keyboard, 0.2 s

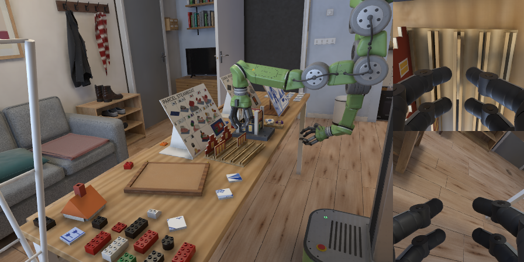R 634 642 1551, -67 42 62, 36 -55 76, 29, tips 18 -23 147, 18 22 147, -18 22 147, -18 -22 147. L 184 406 1175, 0 100 0, 82 0 -58, 14, tips 19 15 147, 18 -15 146, -18 -15 147, -18 15 146. Base. Camera 1278, -2 34 94, 100 7 0

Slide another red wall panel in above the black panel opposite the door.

L> f5
